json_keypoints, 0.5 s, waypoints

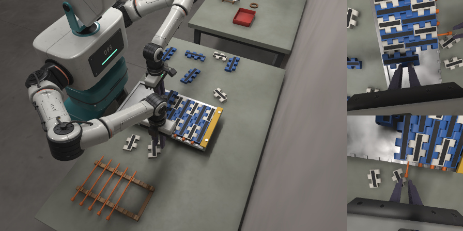R 426 -133 917, 0 0 -100, 100 2 0, 20. L 328 67 942, 9 0 -100, 2 -100 0, 18. Base. Camera 716 -577 1827, -27 53 -80, 90 45 0
{"right": {"points": [426.1, -132.4, 1036.8, 406.3, -133.2, 916.8, 446.0, -132.5, 916.9]}, "left": {"points": [317.3, 67.3, 1061.5, 328.0, 48.0, 942.0, 327.2, 86.4, 941.9]}, "base": [0.0, 0.0, 0.000]}

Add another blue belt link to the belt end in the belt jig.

{"right": {"points": [426.0, -132.4, 1036.9, 416.1, -132.9, 916.9, 436.1, -132.5, 916.9]}, "left": {"points": [323.3, 68.4, 1041.4, 333.8, 58.3, 921.8, 333.4, 78.3, 921.8]}}
